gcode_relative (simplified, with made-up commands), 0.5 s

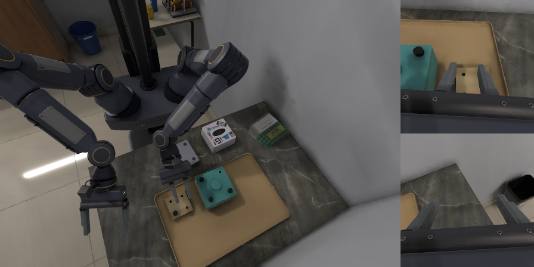R 597 -239 169, 79 -23 -57, -28 -96 0, 99. L 563 0 90, 82 2 -58, 2 -100 0, 35. Base. Camera 728 -28 818, -47 21 -86, 33 94 5

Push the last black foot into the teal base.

T1 G91 G1 X0.1 Y-0.4 Z-0.2
T2 G91 G1 X19.4 Y-37.0 Z-27.8 A0.1 B0.0 C-1.2 S35.3
